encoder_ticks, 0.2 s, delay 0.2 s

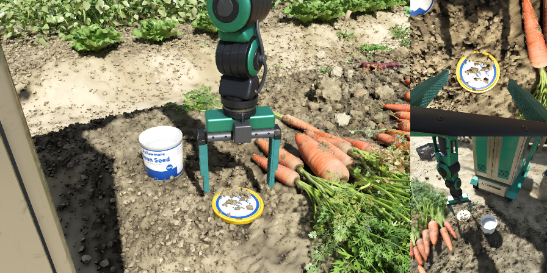R joints -6 100 -7 78 -6 1 -38, 751 -51 167, 0 0 -100, 71 -71 0, 128. Camera 296 -369 585, 65 59 -48, 65 -76 -4
1984,3185,1973,2935,1976,2062,1615,128

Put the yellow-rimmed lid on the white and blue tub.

1984,3192,1973,2928,1977,2061,1616,128
